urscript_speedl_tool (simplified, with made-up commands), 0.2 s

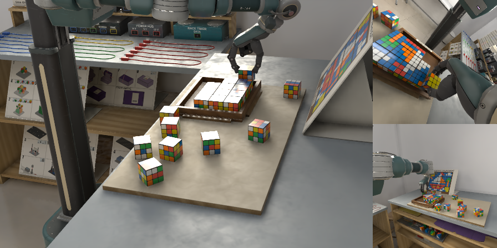R 143 570 1446, 0 100 1, -94 -1 34, 38, tips 14 20 124, 24 73 125, 6 73 125, -10 43 56, -22 42 51. Base. Camera 657, -3 46 89, 100 6 0

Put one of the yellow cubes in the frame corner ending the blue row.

speedl(in_tool([0.005, 0.001, 0.025, 0.00, 0.00, 0.00]), a=5)
rq_move(194)
set_thumb([0.000, 0.000, 0.000])
set_index([0.000, 0.000, 0.000])
set_middle([0.000, 0.000, 0.000])
set_ring([0.000, 0.000, 0.000])
set_little([0.000, 0.000, 0.000])
set_base([0.000, 0.000, 0.00])
